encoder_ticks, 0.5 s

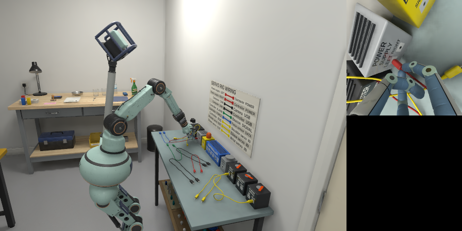R joints -25 41 96 -79 18 -82, 597 227 38, 56 -2 -83, -83 0 -56, 14, tips 0 29 102, 8 -2 142, -8 -1 142. Torso joints 266. Base. Camera -10 -1343 795, 25 92 -32, 97 -25 3
1759,2519,3139,1152,2252,1113,14,0,29,102,8,-2,142,-8,-1,142,266,0,0,2048

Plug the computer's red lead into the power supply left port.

1758,2517,3142,1150,2252,1117,24,0,28,103,17,3,142,-17,3,142,266,0,0,2048
